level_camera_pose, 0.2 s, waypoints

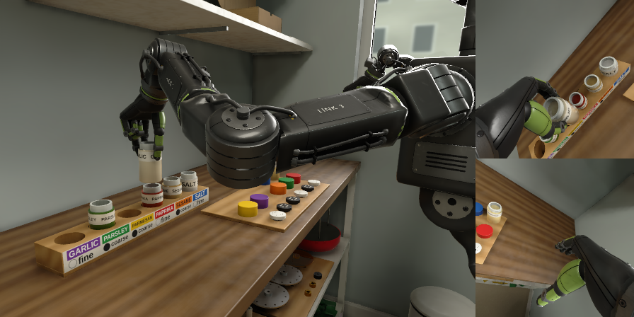R 426 78 1245, 1 100 0, -70 0 71, 96, tips 15 -12 123, 21 106 124, 4 106 125, -13 107 122, -28 104 102. L -197 143 738, 0 100 0, 70 0 -72, 43, tips 16 -16 124, 24 -75 125, 6 -74 125, -10 -42 56, -22 -41 51. Base. Camera 333, 0 21 98, 100 -2 0
R607519561501600500430500571096t500500500i500500500m500500500r500500500l500500500 L451536434500600500570500428043t500500500i500500500m500500500r500500500l500500500 B500500500

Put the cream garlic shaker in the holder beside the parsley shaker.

L443533425500600500570500429029t502474494i498514497m501514496r500501501
